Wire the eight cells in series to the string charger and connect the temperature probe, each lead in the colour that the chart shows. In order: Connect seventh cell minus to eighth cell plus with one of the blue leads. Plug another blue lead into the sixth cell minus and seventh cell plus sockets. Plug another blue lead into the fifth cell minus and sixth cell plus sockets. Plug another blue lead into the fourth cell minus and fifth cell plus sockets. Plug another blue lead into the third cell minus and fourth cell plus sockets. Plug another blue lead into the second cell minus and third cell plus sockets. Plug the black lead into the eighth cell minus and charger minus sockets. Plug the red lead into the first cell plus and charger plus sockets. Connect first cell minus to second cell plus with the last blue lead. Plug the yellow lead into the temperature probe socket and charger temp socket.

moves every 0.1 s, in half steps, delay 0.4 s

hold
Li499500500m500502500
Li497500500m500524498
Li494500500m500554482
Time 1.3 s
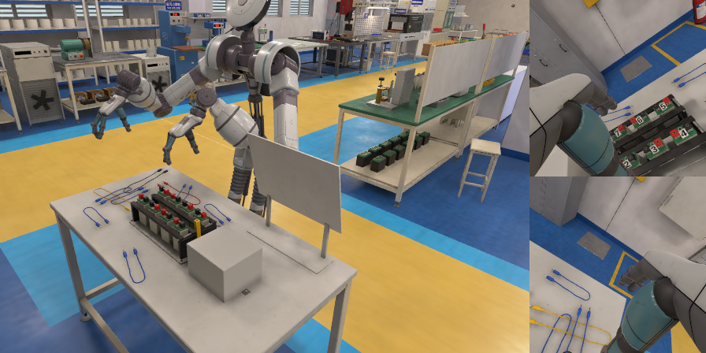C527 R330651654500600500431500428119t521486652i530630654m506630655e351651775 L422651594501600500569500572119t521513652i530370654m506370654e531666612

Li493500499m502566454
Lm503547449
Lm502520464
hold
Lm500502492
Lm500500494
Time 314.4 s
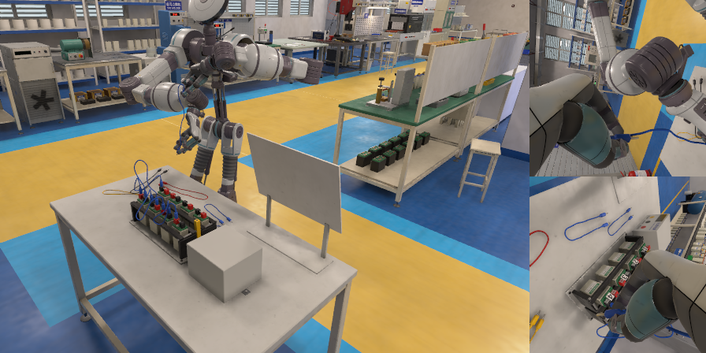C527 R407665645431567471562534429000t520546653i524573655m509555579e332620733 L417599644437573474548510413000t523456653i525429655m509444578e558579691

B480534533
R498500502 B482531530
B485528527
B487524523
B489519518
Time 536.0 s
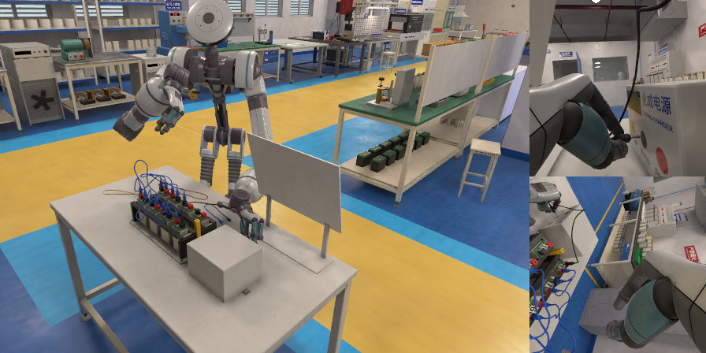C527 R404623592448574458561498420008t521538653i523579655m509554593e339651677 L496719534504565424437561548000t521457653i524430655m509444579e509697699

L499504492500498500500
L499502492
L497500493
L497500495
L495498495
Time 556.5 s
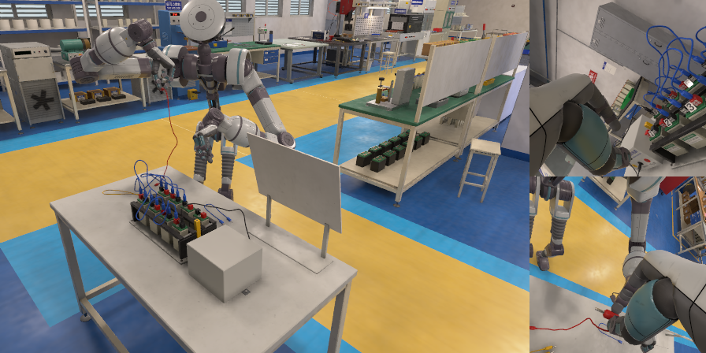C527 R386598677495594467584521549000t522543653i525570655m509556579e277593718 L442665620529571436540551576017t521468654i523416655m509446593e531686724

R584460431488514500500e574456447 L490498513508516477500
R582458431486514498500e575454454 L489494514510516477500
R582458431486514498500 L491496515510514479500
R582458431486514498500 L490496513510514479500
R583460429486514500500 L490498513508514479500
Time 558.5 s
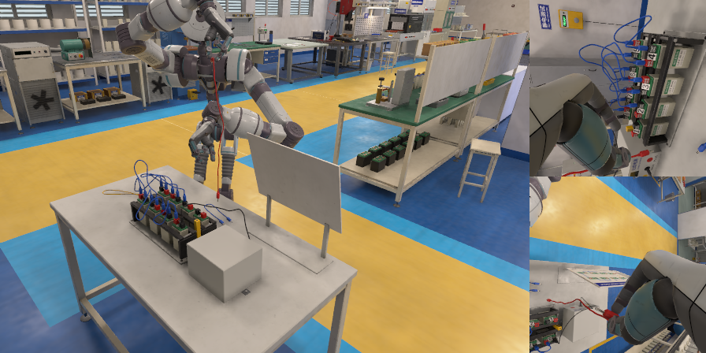C527 R454556619476580445596529500000t522543653i525570655m509556579e351551687 L442666620546562436581500559017t521468654i523416655m509446593e539666708

hold
R496498499
L498500500
L498500500
hold
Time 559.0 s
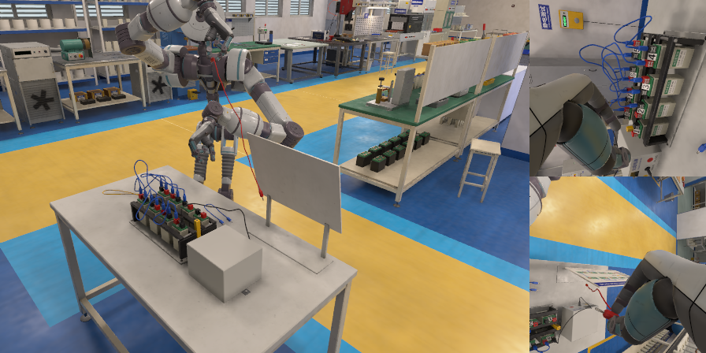C527 R454556619476580445596528500000t522543653i525570655m509556579e350551687 L442666620545562436581501558017t521468654i523416655m509446593e539666708

hold
hold
hold
hold
hold
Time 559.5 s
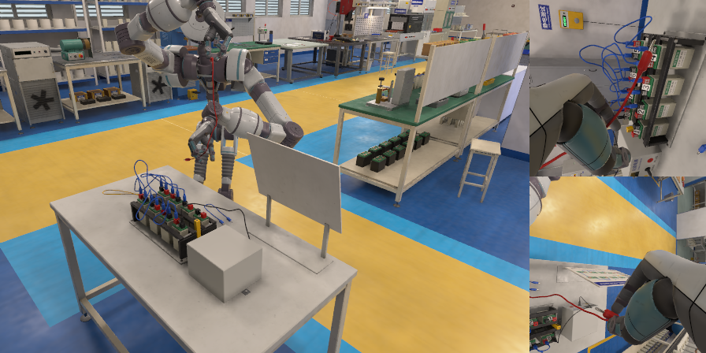C527 R454556618476580445596528500000t522543653i525570655m509556579e350551687 L442666620546562436581501558017t521468654i523416655m509446593e539666708

hold
hold
hold
hold
hold
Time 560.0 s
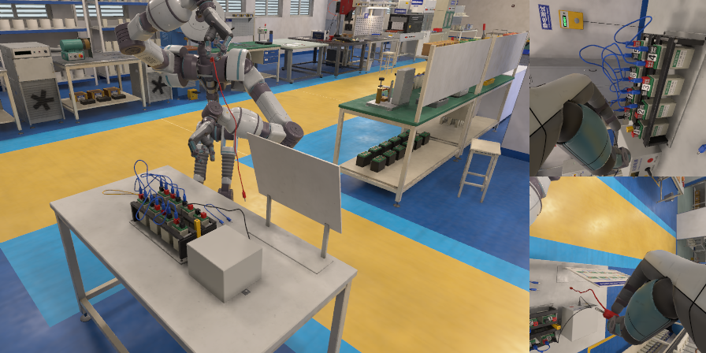C527 R454556618476580445596528500000t522543653i525570655m509556579e350551687 L442666620546562436581501558017t521468654i523416655m509446593e539666708

hold
hold
hold
hold
hold
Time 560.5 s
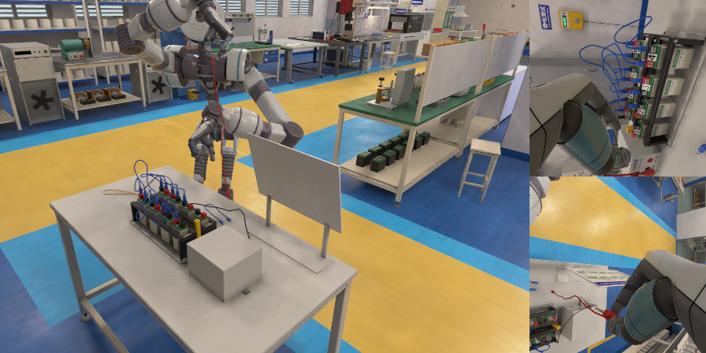C527 R454556618476580445596528500000t522543653i525570655m509556579e350551687 L442666620546562436581501558017t521468654i523416655m509446593e539666708

hold
hold
hold
Rt504513497
hold
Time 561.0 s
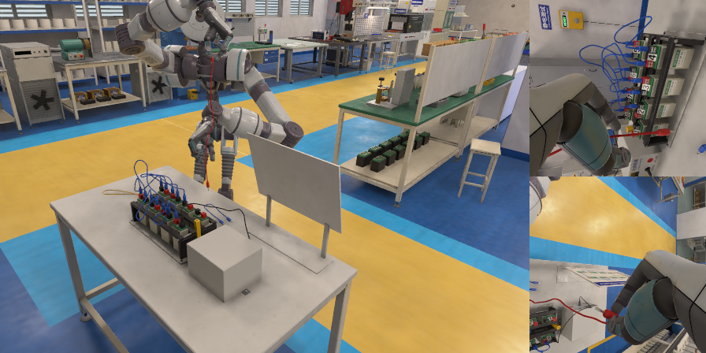C527 R454556618476580445596528500000t522543653i525570655m509556579e350551687 L442666620546562436581501558017t521468654i523416655m509446593e539666708

hold
hold
hold
hold
hold
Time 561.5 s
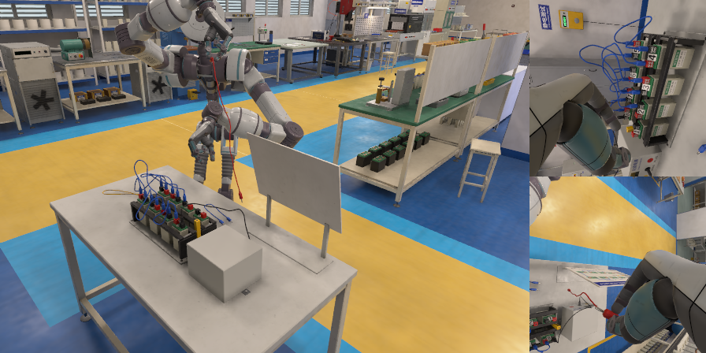C527 R454556618476580445596528500000t523543654i525570655m509556579e350551687 L442666620546562436581501558017t521468654i523416655m509446593e539666708

hold
hold
hold
hold
hold
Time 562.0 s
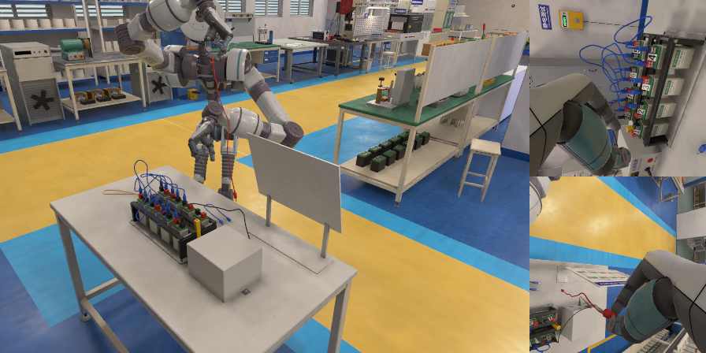C527 R454556618476580445596528500000t523543654i525570655m509556579e350551687 L442666620546562436581501558017t521468654i523416655m509446593e539666708

hold
hold
hold
hold
hold
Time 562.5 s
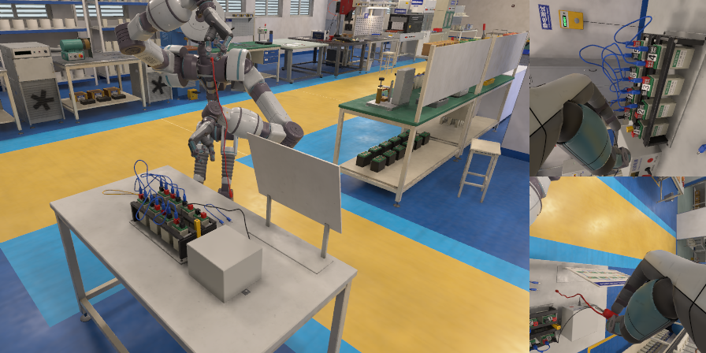C527 R454556618476580445596528500000t523543654i525570655m509556579e350551687 L442666620546562436581501558017t521468654i523416655m509446593e539666708

hold
hold
hold
hold
hold
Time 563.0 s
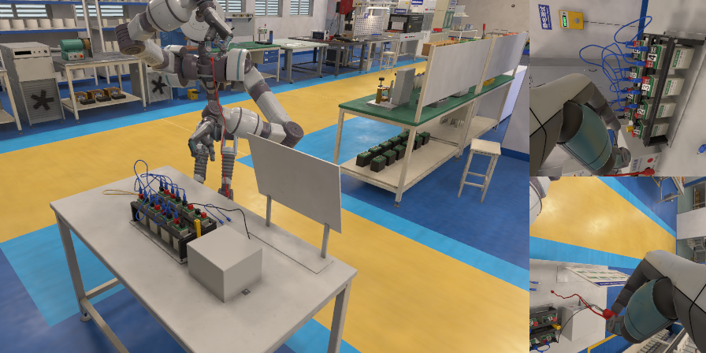C527 R454556618476580445596528500000t523543654i525570655m509556579e350551687 L442666620546562436581501558017t521468654i523416655m509446593e539666708

Rt502513496
hold
hold
hold
hold
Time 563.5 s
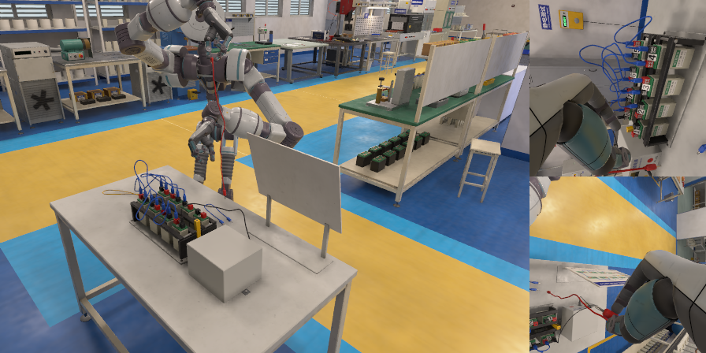C527 R454556618476580445596528500000t523543654i525570655m509556579e350551687 L442666620546562436581501558017t521468654i523416655m509446593e539666708

hold
hold
hold
hold
hold
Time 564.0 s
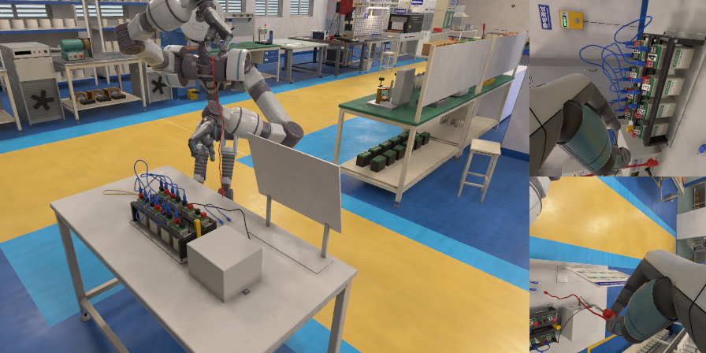C527 R454556618476580445596528500000t523543654i525570655m509556579e350551687 L442666620546562436581501558017t521468654i523416655m509446593e539666708

hold
hold
hold
hold
hold
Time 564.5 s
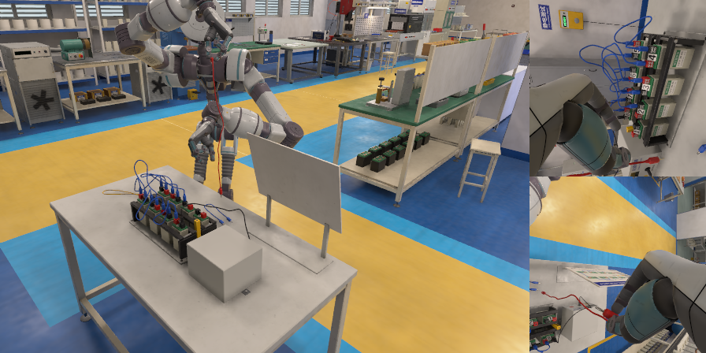C527 R454556618476580445596528500000t523543654i525570655m509556579e350551687 L442666620546562436581501558017t521468654i523416655m509446593e539666708

hold
hold
hold
hold
hold
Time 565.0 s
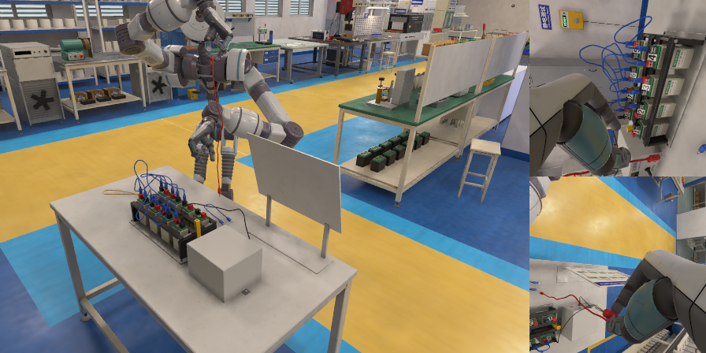C527 R454556618476580445596528500000t523543654i525570655m509556579e350551687 L442666620546562436581501558017t521468654i523416655m509446593e539666708

hold
hold
hold
hold
hold
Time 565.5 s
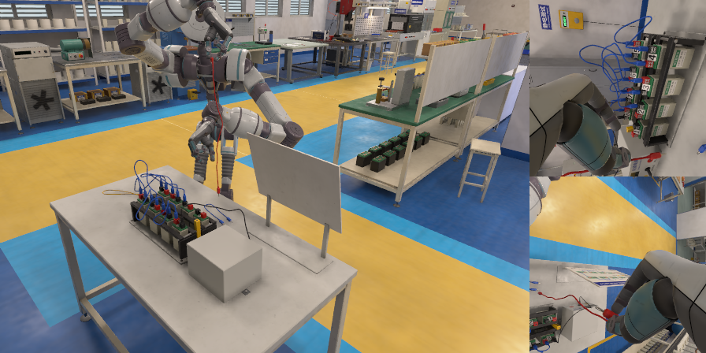C527 R454556618476580445596528500000t523543654i525570655m509556579e350551687 L442666620546562436581501558017t521468654i523416655m509446593e539666708

hold
hold
Rt501513496
hold
hold
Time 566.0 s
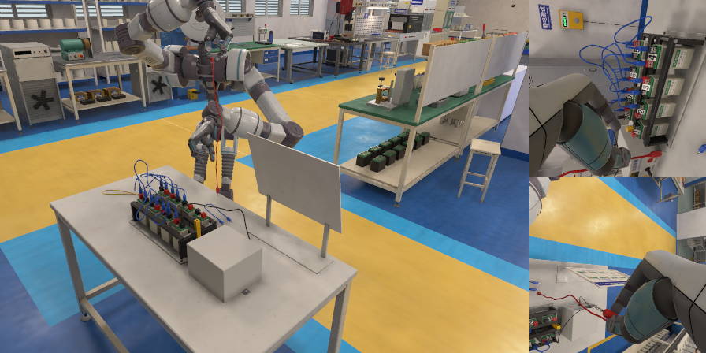C527 R454556618476580445596528500000t523543654i525570655m509556579e350551687 L442666620546562436581501558017t521468654i523416655m509446593e539666708

hold
hold
hold
hold
hold
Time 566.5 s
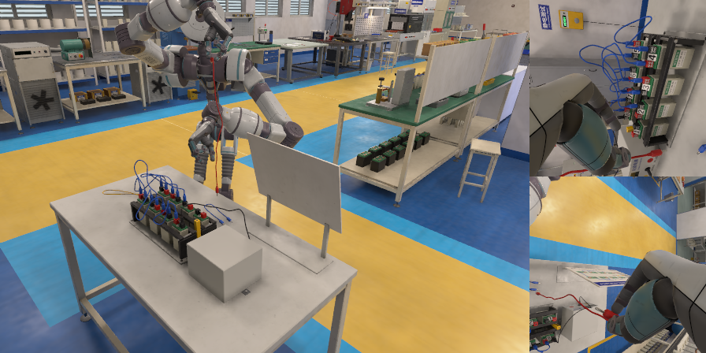C527 R454556618476580445596528500000t522543654i525570655m509556579e350551687 L442666620546562436581501558017t521468654i523416655m509446593e539666708

hold
hold
hold
hold
hold
hold
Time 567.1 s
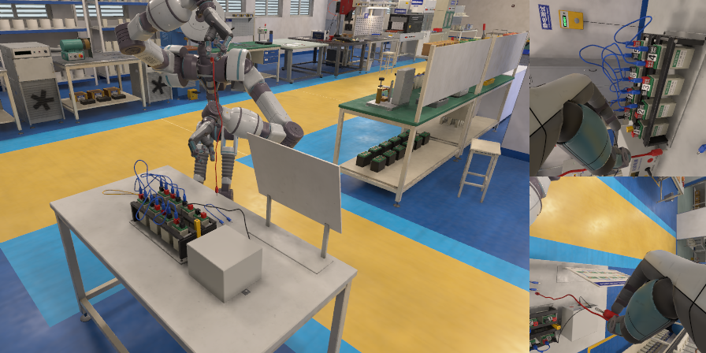C527 R454556618476580445596528500000t521543654i525570655m509556579e350551687 L442666620545562436581501558017t521468654i523416655m509446593e539666708

hold
hold
hold
hold
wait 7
Rt504513496
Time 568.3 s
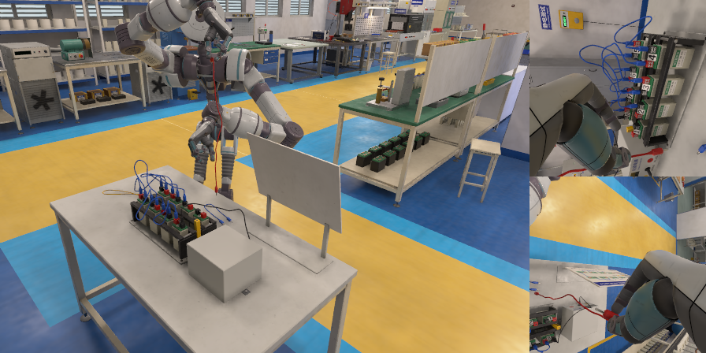C527 R454556618476580445596528500000t521543654i525570655m509556579e350551687 L442666620546562436581501558017t521468654i523416655m509446593e539666708

hold
hold
hold
hold
hold
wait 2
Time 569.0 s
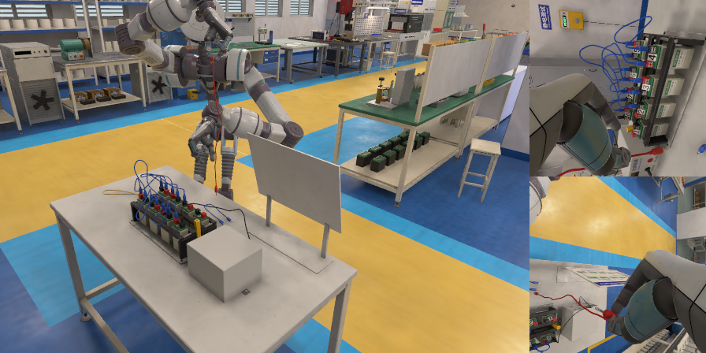C527 R454556618476580445596528500000t522543654i525570655m509556579e350551687 L442666620546562436581501558017t521468654i523416655m509446593e539666708

hold
hold
hold
hold
hold
hold
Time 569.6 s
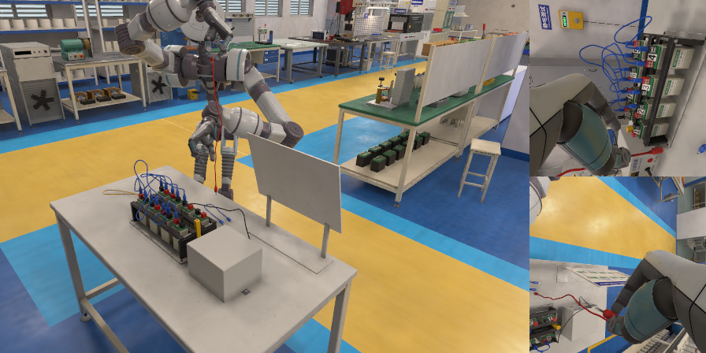C527 R454556618476580445596528500000t522543654i525570655m509556579e350551687 L442666620546562436581501558017t521468654i523416655m509446593e539666708

hold
hold
hold
hold
hold
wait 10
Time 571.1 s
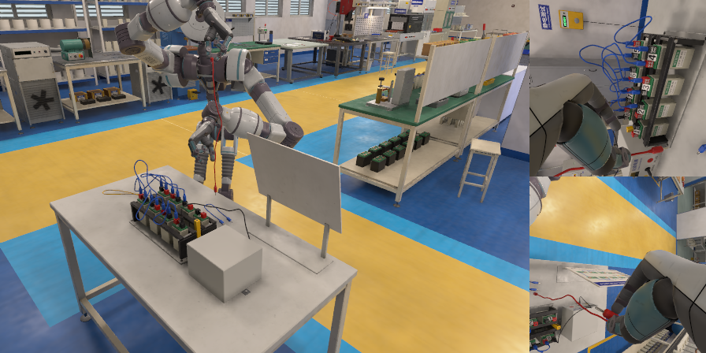C527 R454556618476580445596528500000t522543654i525570655m509556579e350551687 L442666620546562436581501558017t521468654i523416655m509446593e539666708

hold
hold
hold
hold
hold
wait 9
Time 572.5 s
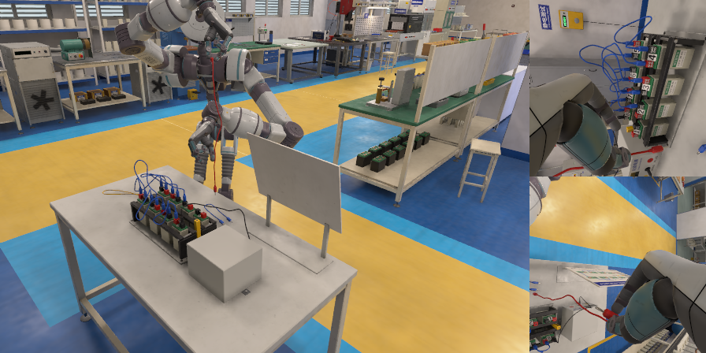C527 R454556618476580445596528500000t522543654i525570655m509556579e350551687 L442666620546562436581501558017t521468654i523416655m509446593e539666708

Rt501513496 L503512494502500500500
L507526485
L513550472504500501500
L518566462506500503500
L521574459e513504520
L521570459504500503500e512502516
L520554463e510502512
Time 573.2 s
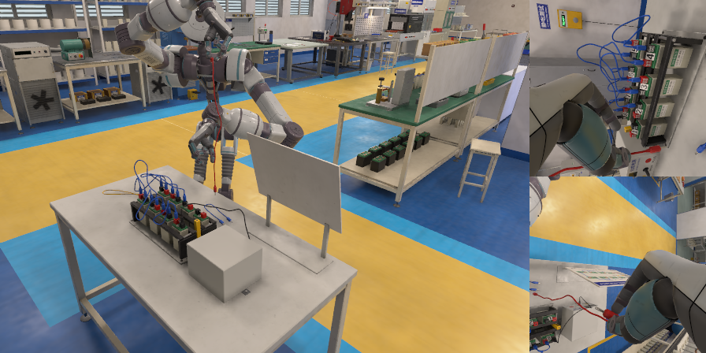C527 R454556619476580445596528500000t522543654i525570655m509556579e350551687 L443669619545563437581500559017t521468654i523416655m509446593e539667709

L520540467502502502500e509502510
L519524469
L519518473
L515514480
L510508487
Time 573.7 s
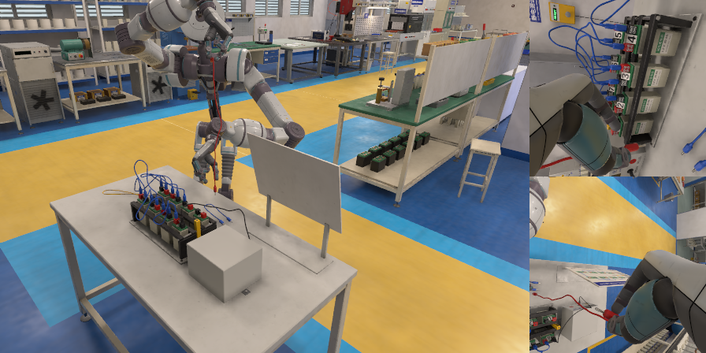C527 R454556618476580445596528500000t521543653i525570655m509556579e350551687 L447685610545566440581499559017t521468654i523416655m509446593e541668713

L505504493
hold
L500500500
Rt504513496i502487495
hold
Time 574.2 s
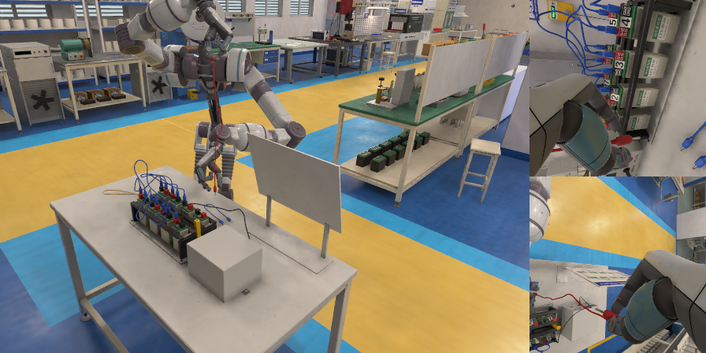C527 R454556618476580445596528500000t521543653i525570655m509556579e350551687 L452691603544566439581499558017t521468654i523416655m509446593e542668714

hold
hold
hold
hold
hold
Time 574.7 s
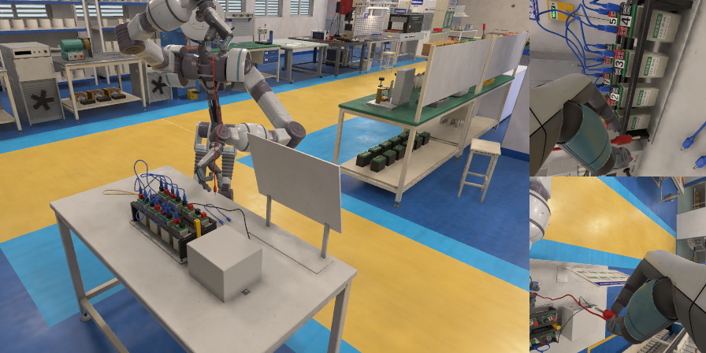C527 R454556618476580445596528500000t522543654i525570655m509556579e350551687 L452691602544566439581499558017t521468654i523416655m509446593e543668714

hold
hold
hold
hold
hold
hold
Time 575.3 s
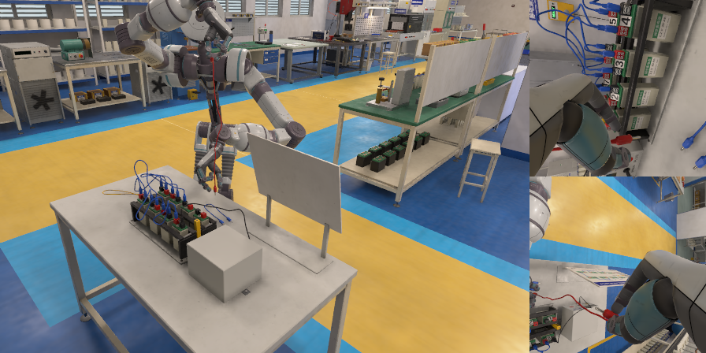C527 R454556618476580445596528500000t522543654i525570655m509556579e350551687 L452691602544566439581499558017t521468654i523416655m509446593e543668714

hold
hold
hold
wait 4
L502502500t500497500i500503500
L504504501t500495499i500504499
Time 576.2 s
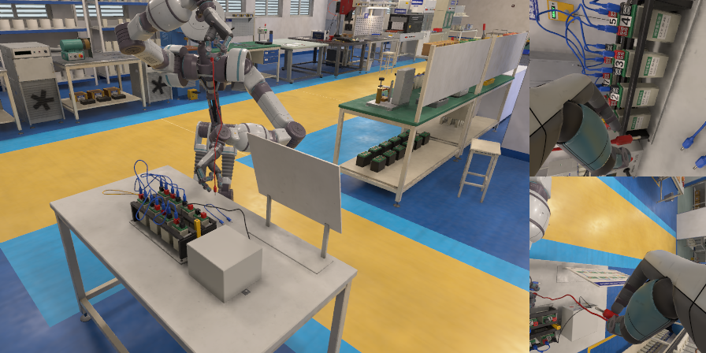C527 R454556618476580445596528500000t522543654i525570655m509556579e350551687 L452691602544566439581499558017t521468654i523416655m509446593e543668714

Lt500498500i500502500
Lt500496500i501504500
L500500500t500496500
Lt500495500i501505500
Lt500495500i500505500
Lt500496500i500505500
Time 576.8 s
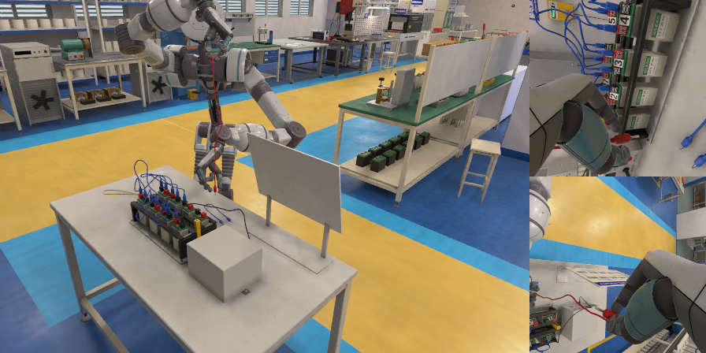C527 R454556618476580445596528500000t522543654i525570655m509556579e350551687 L453691603544566439581499558012t521465653i523418655m509446593e543668714

Lt499496500i500505500
Lt500496500i501505500
Lt500498500
Lt501496498i501505498m500500499
Lt501491497i501509497m500500496
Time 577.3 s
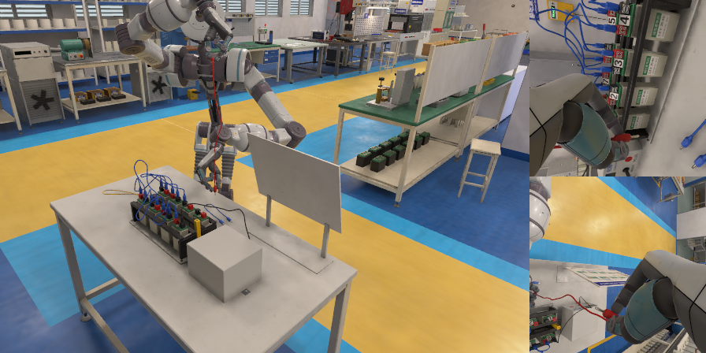C527 R454556618476580445596528500000t522543654i525570654m509556579e350551687 L453692603544566439581499558002t522458653i524426655m509446593e543668714

Lt502487496i502512496
Lm500500496
Lt501487496i502512496m500500496
Lm500500496
Lm500500496
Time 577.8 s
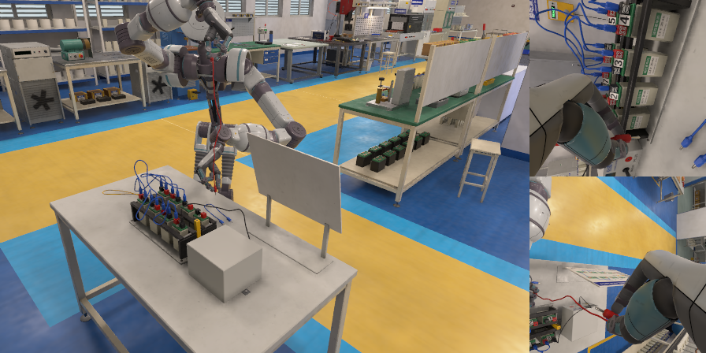C527 R454556618476580445596528500000t522543654i525570654m509556579e350551687 L453692603544566439581499558000t521456653i524429655m509446590e543668714

hold
Lm500500496
hold
Lt502488497m500500496
R498502500 L502498502
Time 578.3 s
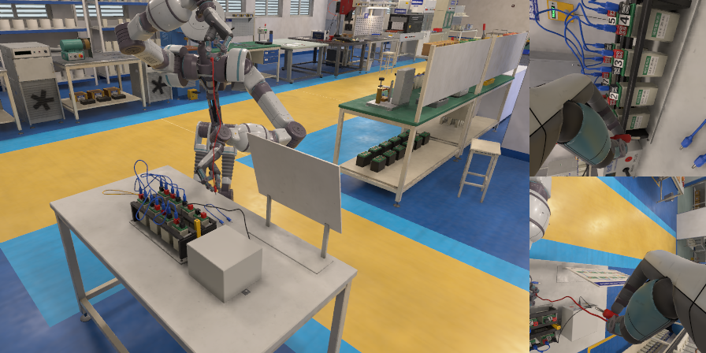C527 R454556618476580445596528500000t522543654i525570654m509556579e350551687 L453692603544566439581499558000t521456653i524429655m509445585e543668714

R489510494500496500500 L509490508500504500500
R476520488498492498500 L518476515500512502500
R455540478499486496500 L534454528500522502500
R434558471499480494500 L550434541500530502500
R421570463499476494500 L561420551500536502500
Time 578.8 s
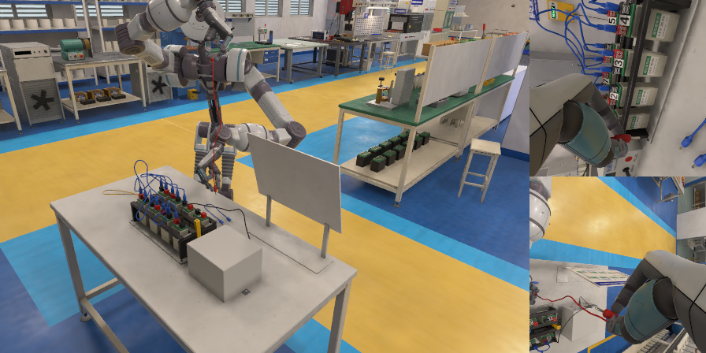C527 R454556618476580445596528500000t522543654i525570654m509556579e350551687 L453691603544566439581499558000t521456653i524429655m509445579e543668714

R417574462499474494500e419582501 L562414553499540504500
R423578465499472492500e426580504 L559408550499538504500
R430582468499472492500 L553406545499534504500
R442588472499474492500 L538398539499530504500
R449596475499474492500 L527394535501526504500
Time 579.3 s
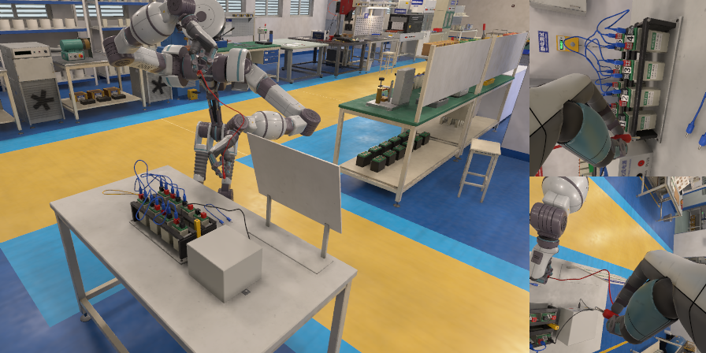C527 R439570611489580440596525516000t523543654i525570654m509556579e336564686 L464676612527566430593501537000t521456653i524429655m509445579e562652722

R455598478499474492500e460586510 L519388530499522504500
R457598481502474490500e464580512 L518388527499522504500
R462598486502476490500 L514388529499520506500
R468596487499480492500 L508386526499518506500t503488496m500499500
R481596493499488492500 L497386520499512504500
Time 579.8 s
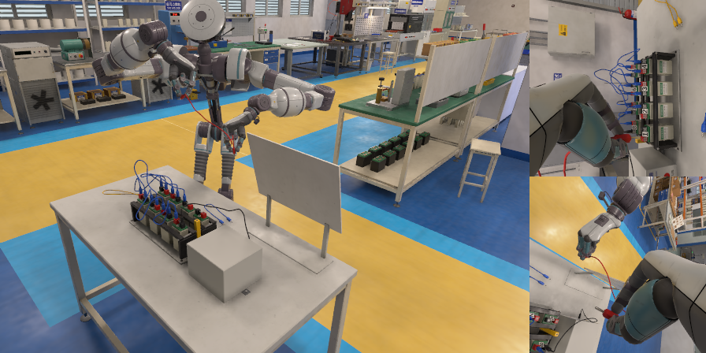C527 R424592604511579439591518539000t523543654i525570654m509556579e320587687 L473650623506565425599504511000t521456653i524429655m509445579e581621736

R492598499501494492500e481568519 L484388512499508504500e492490476
R501600506501500492500e480564521 L473388506
R505598507501504492500e480566523 L467388503499500504500
R509598510502504490500e484568524 L465390504499498504500
R511596510500504490500e486566524 L465390502499498504500
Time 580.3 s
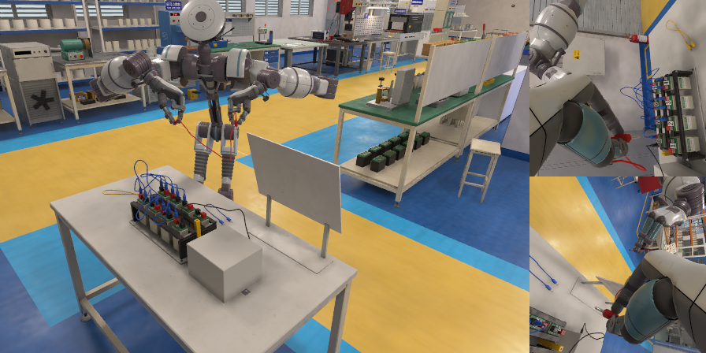C527 R417615601527577442584511553000t523543654i525570654m509556579e312608690 L475624628493564424600507497000t522456653i524429655m509445579e586609742

R514590512499508492500e488560526 L464392500497496504500
R519590517501512494500e488558524 L458402497497492504500
R535574524499520496500e489544520 L449414490498486502500
R546564530499530496500t501514496i501488496e491530517 L438428482500482502500
R557552534498536498500e498518510 L429436476498476502500
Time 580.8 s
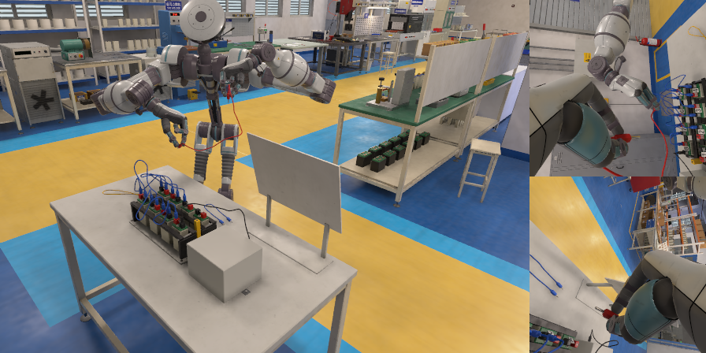C527 R419640602532575443585503552000t523543654i525570654m509556579e308625696 L467595629491564424599510496000t522456653i524429655m509444579e579610727

R561550536500538500500 L427442474498474502500
R563546537500538500500 L427448474498474502500
R557538534498536498500 L435452475498476502500
R544530526498526498500 L451464480496482501500
R528520517498516500500t502510497i502491497 L469476489496490499500
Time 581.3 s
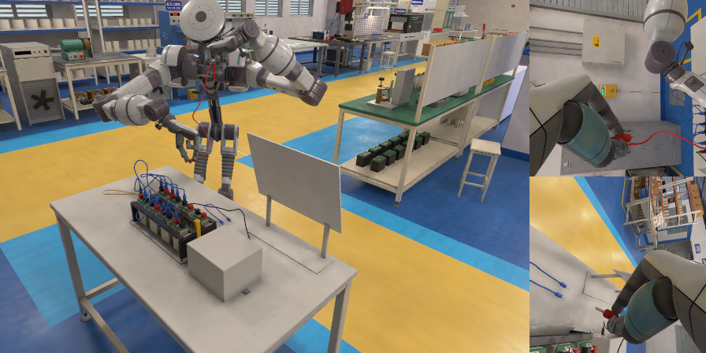C527 R428660608521575437595501532000t522543654i524570655m509556579e306635700 L453573626499563422599512509000t522456653i524429655m509444579e563606703

R515506509498508500500t501503499i501497499 L487490496498496500500
R506502503t500499500i500501500
hold
Ri499501500
Rt500499500m500500501
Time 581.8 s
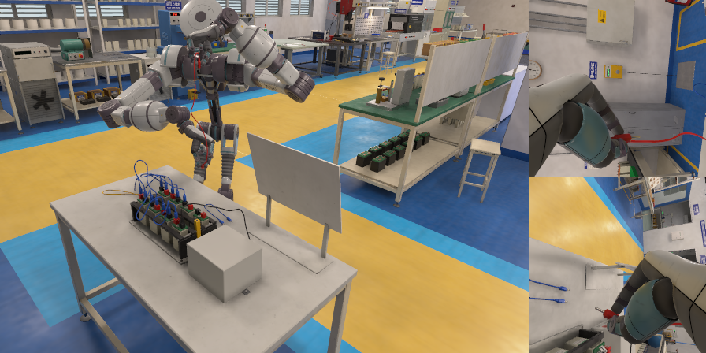C527 R439669615504574433600500506000t522543653i524570655m509556579e313643700 L439562620513562423596513526000t522456653i524429655m509444579e545598686

Rt500496500i499505500m500500502
Ri499506500m500498508
Rm500499505
Rm500499508
Ri500501500m500500506
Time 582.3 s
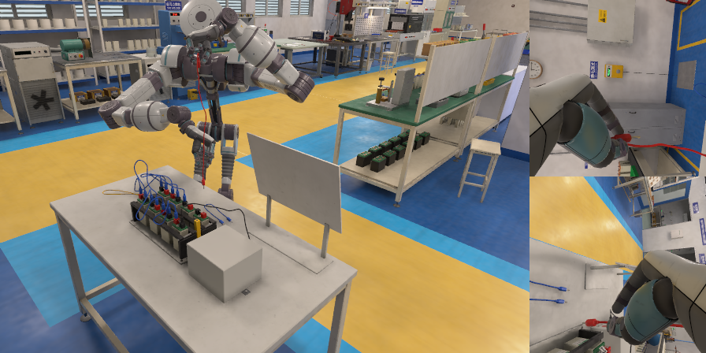C527 R440670616504574433600500505002t522541654i524572655m509556579e313644700 L438562620513562423595514527000t522456653i524429655m509444579e544597685

Rm500500507
R500500502t500499500i500501500m500500503
R501496506498500500500t500495500i500504500m500500502
R500494512492500501500t500494500i499506500
R498488522484500499500
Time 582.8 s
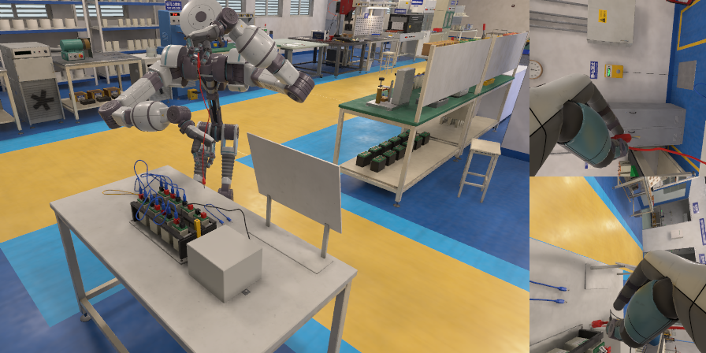C527 R440670616504574433600500505007t522538654i523578655m509554590e313644700 L438562620513562423595514527000t522456653i524429655m509444579e545597685

R498484534480500499500
R496482546482500499500
R497480552486500500500
R499486544
R499490530496502499500
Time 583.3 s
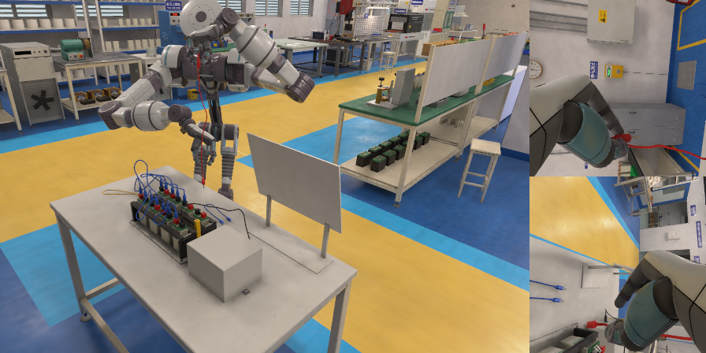C527 R440668618504570429600500505015t521533654i523583655m509554593e312645702 L438562620513562423595514527000t522456653i524429655m509444579e545597685

R500496514
R501500506500500500500
hold
hold
hold
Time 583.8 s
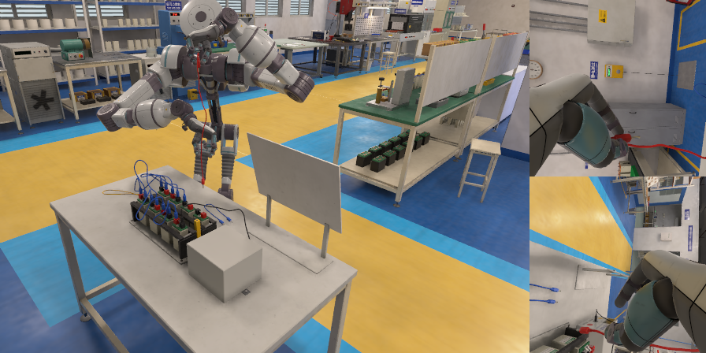C527 R439664629504562422600500505016t521532654i523584655m509554593e307650707 L438562620513562423595514527000t522456653i524429655m509444579e545597685

hold
hold
R502500500 L502500498
hold
hold
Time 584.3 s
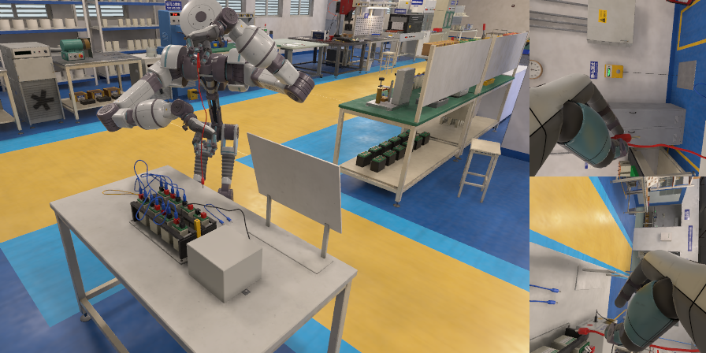C527 R439663630504562422600500505016t521532654i523584655m509554593e307650707 L438562620513562423595514527000t522456653i524429655m509444579e545597685

hold
hold
hold
hold
hold
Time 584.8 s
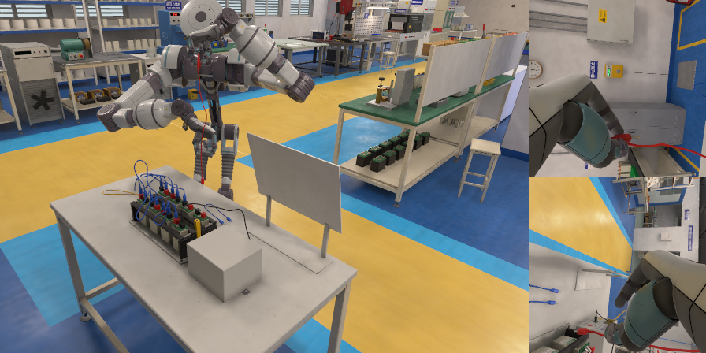C527 R440663630504562422600500505016t521532654i523584655m509554593e308650707 L439562620513562423595514527000t522456653i524429655m509444579e545597685

hold
hold
hold
hold
hold
hold
